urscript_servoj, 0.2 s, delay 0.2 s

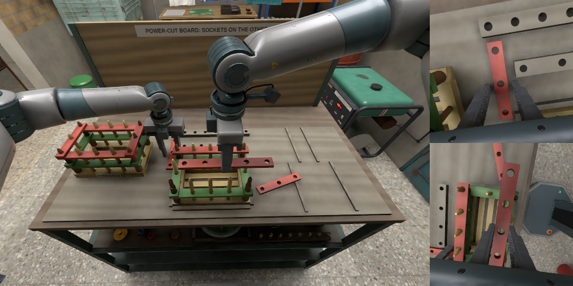R joints 112 21 -100 124 -75 78 10, 449 -46 201, 0 0 -100, -100 0 0, 28. L joints 86 33 -99 97 85 -79 64, 631 152 26, 0 0 -100, -1 -100 0, 46. Torso joints 708. Base. Camera 151 -15 593, 68 -1 -73, -2 -100 -1
servoj([1.9481, 0.3701, -1.7443, 2.1683, -1.3077, 1.3661, 0.1697]) # right
rq_move(200) # right
servoj([1.5036, 0.5819, -1.7208, 1.6986, 1.4828, -1.3793, 1.1181]) # left
rq_move(163) # left
set_torso([0.708])
set_base([0.000, 0.000, 0.0000])

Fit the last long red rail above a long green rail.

servoj([1.9176, 0.2541, -1.7427, 2.1660, -1.3450, 1.3337, 0.2854]) # right
rq_move(221) # right
servoj([1.5041, 0.5802, -1.7209, 1.6993, 1.4823, -1.3799, 1.1205]) # left
set_base([0.000, 0.000, 0.0002])
